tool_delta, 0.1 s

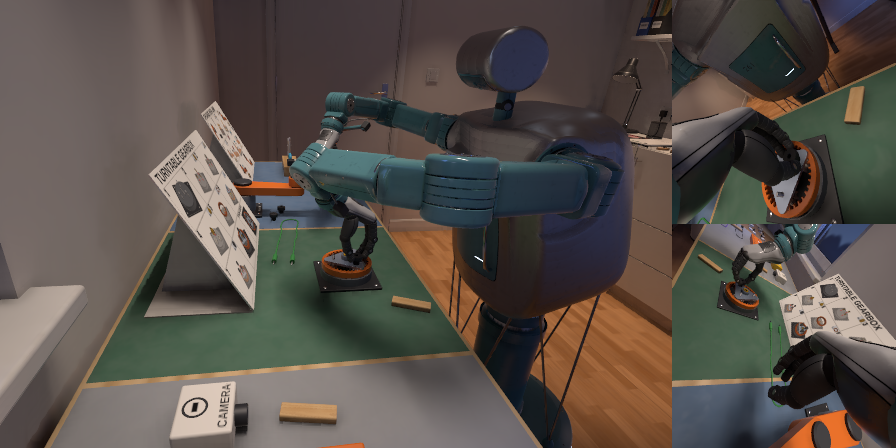R -20 308 1060, 0 100 0, -49 0 -87, 17, tips 15 31 125, 24 62 125, 6 63 125. L 59 373 737, -1 100 1, -79 0 -61, 17, tips 18 -32 124, 23 -65 125, 6 -62 125. Base. Camera 440, 2 38 92, 100 -5 0

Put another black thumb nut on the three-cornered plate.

R500500500500500500501t500499500i500500500m500500500 L500498499500501558485t495492498i500504499m500503499 B500500500
